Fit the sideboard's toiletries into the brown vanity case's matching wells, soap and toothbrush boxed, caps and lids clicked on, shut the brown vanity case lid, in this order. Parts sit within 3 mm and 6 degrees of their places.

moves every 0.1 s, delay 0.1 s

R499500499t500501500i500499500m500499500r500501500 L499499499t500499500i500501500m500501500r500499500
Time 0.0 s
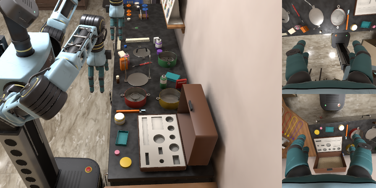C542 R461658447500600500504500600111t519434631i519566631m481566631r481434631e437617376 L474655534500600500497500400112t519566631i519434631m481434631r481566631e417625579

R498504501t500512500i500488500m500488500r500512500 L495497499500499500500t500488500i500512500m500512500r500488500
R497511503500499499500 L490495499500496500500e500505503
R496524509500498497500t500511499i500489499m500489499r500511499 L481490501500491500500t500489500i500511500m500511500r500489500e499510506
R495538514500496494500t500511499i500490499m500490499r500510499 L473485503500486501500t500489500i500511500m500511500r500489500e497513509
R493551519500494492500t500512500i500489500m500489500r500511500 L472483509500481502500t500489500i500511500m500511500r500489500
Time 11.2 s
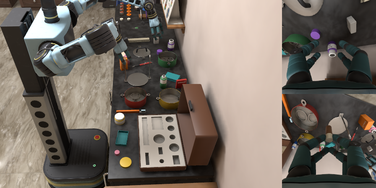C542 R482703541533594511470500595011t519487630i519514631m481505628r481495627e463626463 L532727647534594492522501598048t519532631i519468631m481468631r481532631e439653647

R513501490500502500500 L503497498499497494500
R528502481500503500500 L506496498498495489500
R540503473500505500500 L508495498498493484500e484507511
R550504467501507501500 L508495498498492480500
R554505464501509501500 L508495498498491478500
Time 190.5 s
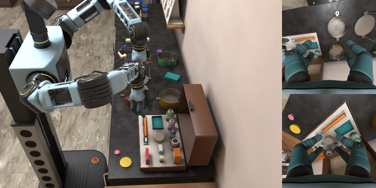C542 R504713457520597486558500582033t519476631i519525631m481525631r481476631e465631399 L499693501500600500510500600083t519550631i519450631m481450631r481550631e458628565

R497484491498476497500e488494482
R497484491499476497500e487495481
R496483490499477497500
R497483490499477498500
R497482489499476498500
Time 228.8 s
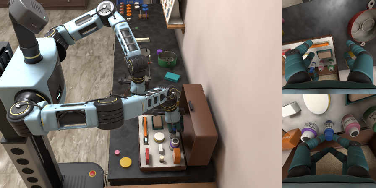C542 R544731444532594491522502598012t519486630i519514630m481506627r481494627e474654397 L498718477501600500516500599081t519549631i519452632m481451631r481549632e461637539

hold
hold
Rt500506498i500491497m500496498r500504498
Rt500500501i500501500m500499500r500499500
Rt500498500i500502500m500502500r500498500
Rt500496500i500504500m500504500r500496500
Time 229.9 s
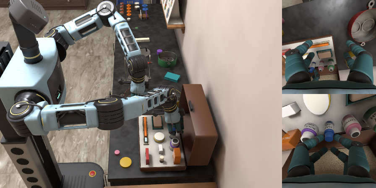C542 R544731444532594491522502598022t519481630i519520631m481513628r481487628e474655397 L498718477501600500516500599081t519549631i519452632m481451631r481549632e461637539

R499493500i500501500m500506502r500494502
R499490500m500504501
R498489499r500497501
R498490499
hold
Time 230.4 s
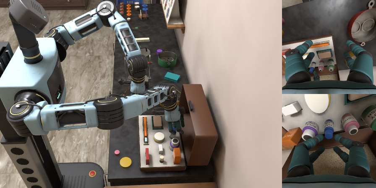C542 R544728444532594491522502598025t519479631i519521631m481520631r481480631e474653397 L498718477500600500516500599081t519549631i519452632m481451631r481549632e461637539

Rm500501500
hold
hold
R497496500t500505500i500496500m500496500r500505500
R495492501501499501500
R489486502501500503500t500505500m500496500r500505500
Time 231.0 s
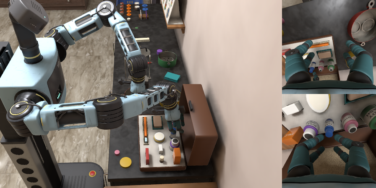C542 R543727444532594491522502598021t519482631i519519631m481519631r481481631e474653397 L498718477500600500516500599081t519549631i519452632m481451631r481549632e461637539

R484483502502500506500t500505500i500496500m500496500r500505500
R481487503502500508500t500505500i500496500m500496500r500505500
R480496503503500509500t500505500m500496500r500505500e499496497
R483507503503500509500t500505500i500496500m500496500r500505500e500503500
R487515502502500507500t500505500i500496500m500496500r500505500
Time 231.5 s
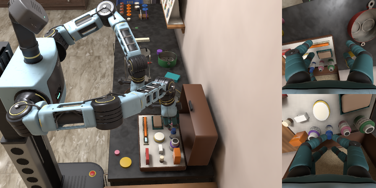C542 R537723446523597494521501598008t519489631i519514631m481514631r481488631e474650394 L498718477501600500516500599081t519549631i519452632m481451631r481549632e461637539

R492517501501500505500t500505500i500496500m500496500r500505500
R495514500501500503500t500504500i500496500m500496500r500505500
R497511500i500496500m500496500r500504500
R498510500i500496500m500496500
R499511500i500496500m500495500
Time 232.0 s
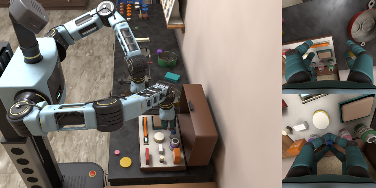C542 R534729446517598496521500598000t519495632i519509631m481509631r481494631e474653394 L498718477501600500516500599081t519549631i519452632m481451631r481549632e461637539

R499514500t500502499i500499499m500498499r500502499
R500517499t500505498i500496498m500494498r500505498
R501518499m500494497
Ri500495498r500503500
hold
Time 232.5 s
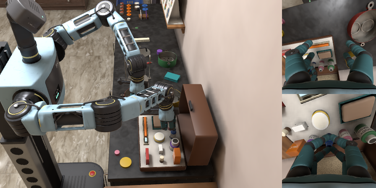C542 R534730446519598496521499598000t519496631i519508631m481509631r481497629e474654395 L497718477501600500516500599081t519549631i519452632m481451631r481549632e462637539

R500513499m500494498r500502500
R500509499i500496498
R500506499t500503498
R500503499
R499503499r500501501
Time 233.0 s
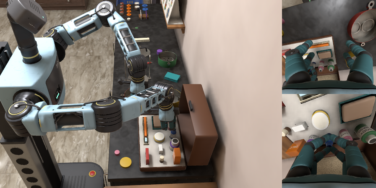C542 R534730446519598496521500598000t519496631i519509631m481510631r481497628e474654394 L498718477501600500516500599081t519549631i519452632m481451631r481549632e462637539

hold
R499503499t500502499m500495498
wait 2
R499500499i500497498 Lt500494500i500505500m500505500r500496500
R499496499500500501500t500496500i500502500m500501500r500494502 Lt500488500i500511500m500511500r500490500
R499490498500501501500t500484501i500513501m500512501r500482503 Lt500488500m500511500
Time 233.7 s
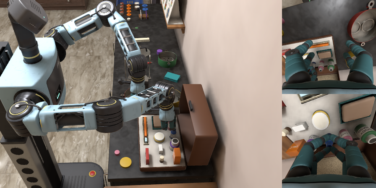C542 R534730446518598496521500598000t519496631i519508630m481510631r481497629e474654394 L498718477501600500516500599079t519548631i519452632m481452631r481548632e462637539

R499482494500502500500t500477501i500519501m500519501r500475502 L500498499t500488500i500511500m500511500r500490500
R497468485500506500500t500481500i500517500m500517500e497481489 L502492497t500490500i500511500m500511500r500490500
R497457474500511500500e494474481 L507484494t500495500i500509500m500510500r500489500
R497450463500517500500 L515470489t500496500m500505500r500495500
R497450454500521500500t500499500m500501500 L523457484t500499499i500502499r500498499
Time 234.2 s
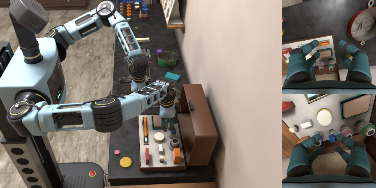C542 R534721442517598495527500596038t519472631i519527631m481527631r481473631e473648390 L499716476500600500516500599046t519531631i519468632m481468632r481533632e462636538

R497453448500524500500 L528449480t500494499i500507498m500506498r500494498
R497455444500525501500t500501500m500499500 L529449480500501500500t500499500i500501499m500502499r500497499
R497458444500523501500e485481472 L523458484m500501500
R497461446500520501500i500499500r500501500 L516470489i500498501
R497469457499514500500 L507484494
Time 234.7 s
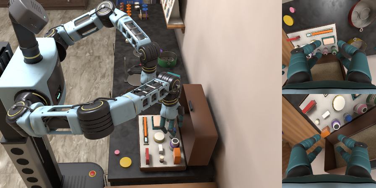C542 R533701421515599491556499583040t519472631i519528631m481528631r481472631e467638376 L510697469500600500517500599039t519528631i519473630m481472631r481528631e463632529

R497478469499509500500 L502493498
R498488483499505500500
hold
hold
hold
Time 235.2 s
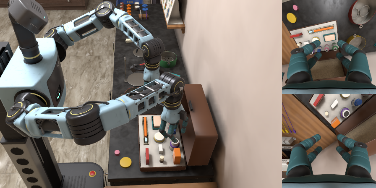C542 R533692408513599489567499574039t519472631i519528631m481528631r481472631e463635369 L512693467500600500517500599041t519528631i519471631m481472631r481528631e463632526

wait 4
L499500501
hold
hold
B500503501
B500512502
B500525505
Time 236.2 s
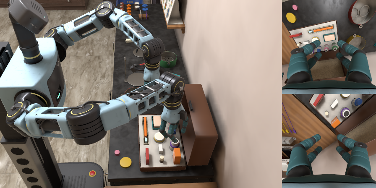C542 R533692408513599489567500574039t519472631i519528631m481528631r481472631e463635370 L513693468500600500517500599041t519528631i519471631m481472631r481528631e463632527

B499538508
B499549511
B499558512
L498499502 B499563513
B499565513
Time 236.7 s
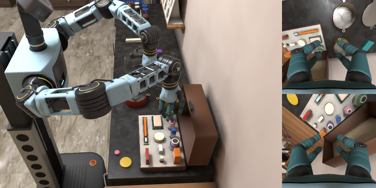C542 R533692437513598489565500576039t519472631i519528631m481528631r481472631e465634393 L511693496500600500513500599041t519528631i519471631m481472631r481528631e460632550

B499564513
B499560512
B499552511
B499542509
B500531507
